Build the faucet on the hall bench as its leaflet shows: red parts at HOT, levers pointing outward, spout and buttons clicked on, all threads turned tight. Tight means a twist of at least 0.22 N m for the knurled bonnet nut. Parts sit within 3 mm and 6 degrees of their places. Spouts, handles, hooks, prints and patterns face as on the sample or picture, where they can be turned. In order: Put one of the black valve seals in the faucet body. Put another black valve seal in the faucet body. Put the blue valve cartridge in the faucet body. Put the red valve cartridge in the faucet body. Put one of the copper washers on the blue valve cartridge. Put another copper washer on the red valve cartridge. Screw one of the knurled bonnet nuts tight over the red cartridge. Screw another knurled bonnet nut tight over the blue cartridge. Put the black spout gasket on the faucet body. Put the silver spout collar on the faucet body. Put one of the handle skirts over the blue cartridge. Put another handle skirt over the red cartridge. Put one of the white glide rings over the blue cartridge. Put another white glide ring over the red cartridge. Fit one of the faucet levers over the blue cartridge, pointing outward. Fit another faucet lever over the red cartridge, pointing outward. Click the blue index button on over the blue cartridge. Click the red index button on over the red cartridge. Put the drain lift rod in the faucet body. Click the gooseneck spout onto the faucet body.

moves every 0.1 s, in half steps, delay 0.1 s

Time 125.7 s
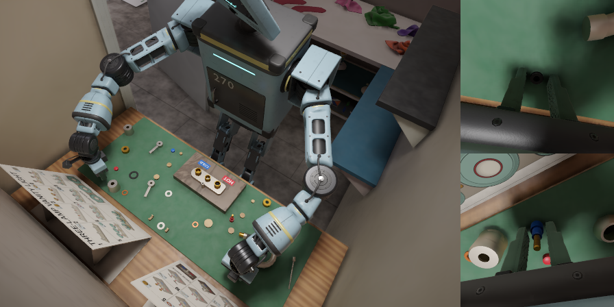C554 R392759396500600500432500573024e409681467 L530763304500600500582500442028e584679351

hold
hold
R500500500500500500476
L502500501500500500494
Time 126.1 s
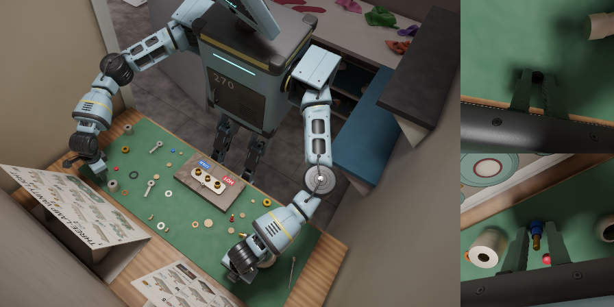C554 R392759396500600500432500573019e409681467 L530763304500600500582500442016e583679351

hold
L500500500
hold
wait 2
R500488500 L497486505
